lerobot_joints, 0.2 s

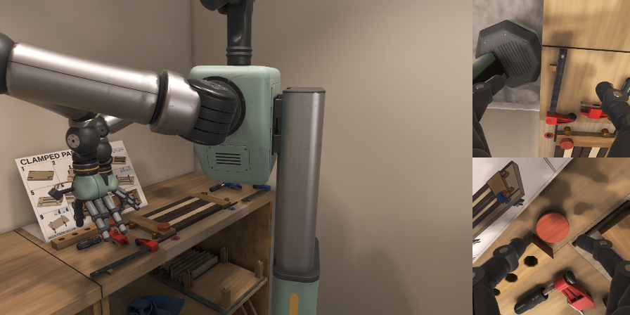R joints 90 25 -112 81 -70 5 -60, 571 -171 913, -4 -3 -100, -89 -45 4, 54, tips 0 -37 145, 23 102 129, 0 35 146, -23 102 129. L joints 109 35 -114 128 -71 4 -24, 407 151 1023, 0 1 -100, 91 -41 0, 99, tips 0 59 145, 23 -102 129, 0 -58 146, -23 -102 129. Torso joints 825. Base. Camera -119 852 1413, 20 -95 -24, -98 -21 1
{"right_j1.pos": 90.2, "right_j2.pos": 24.8, "right_j3.pos": -112.4, "right_j4.pos": 80.5, "right_j5.pos": -70.2, "right_j6.pos": 4.5, "right_j7.pos": -60.3, "right_grip.pos": 43, "right_thumb_x.pos": 0.0, "right_thumb_y.pos": -36.8, "right_thumb_z.pos": 144.7, "right_index_x.pos": 23.0, "right_index_y.pos": 102.3, "right_index_z.pos": 129.2, "right_middle_x.pos": 0.0, "right_middle_y.pos": 35.0, "right_middle_z.pos": 146.3, "right_ring_x.pos": -23.0, "right_ring_y.pos": 102.4, "right_ring_z.pos": 129.2, "left_j1.pos": 109.2, "left_j2.pos": 35.3, "left_j3.pos": -114.2, "left_j4.pos": 127.9, "left_j5.pos": -70.8, "left_j6.pos": 4.4, "left_j7.pos": -24.1, "left_grip.pos": 78, "left_thumb_x.pos": 0.0, "left_thumb_y.pos": 59.0, "left_thumb_z.pos": 145.2, "left_index_x.pos": 23.0, "left_index_y.pos": -102.2, "left_index_z.pos": 129.3, "left_middle_x.pos": 0.0, "left_middle_y.pos": -57.7, "left_middle_z.pos": 146.5, "left_ring_x.pos": -23.0, "left_ring_y.pos": -102.4, "left_ring_z.pos": 129.1, "t1.pos": 824.5, "forward.pos": 0.0, "left.pos": 0.0, "turn_left.pos": 0.0}

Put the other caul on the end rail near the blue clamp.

{"right_j1.pos": 88.1, "right_j2.pos": 24.8, "right_j3.pos": -113.1, "right_j4.pos": 79.4, "right_j5.pos": -68.5, "right_j6.pos": 3.4, "right_j7.pos": -60.9, "right_grip.pos": 43, "right_thumb_x.pos": 0.0, "right_thumb_y.pos": -37.3, "right_thumb_z.pos": 144.7, "right_index_x.pos": 23.0, "right_index_y.pos": 102.3, "right_index_z.pos": 129.1, "right_middle_x.pos": 0.0, "right_middle_y.pos": 35.3, "right_middle_z.pos": 146.3, "right_ring_x.pos": -23.0, "right_ring_y.pos": 102.2, "right_ring_z.pos": 129.5, "left_j1.pos": 109.2, "left_j2.pos": 35.3, "left_j3.pos": -114.2, "left_j4.pos": 127.9, "left_j5.pos": -70.8, "left_j6.pos": 4.4, "left_j7.pos": -24.1, "left_grip.pos": 79, "left_thumb_x.pos": 0.0, "left_thumb_y.pos": 59.4, "left_thumb_z.pos": 145.1, "left_index_x.pos": 23.0, "left_index_y.pos": -102.0, "left_index_z.pos": 129.0, "left_middle_x.pos": 0.0, "left_middle_y.pos": -57.7, "left_middle_z.pos": 146.4, "left_ring_x.pos": -23.0, "left_ring_y.pos": -102.0, "left_ring_z.pos": 129.2, "t1.pos": 824.5, "forward.pos": 0.2, "left.pos": -0.1, "turn_left.pos": 0.0}
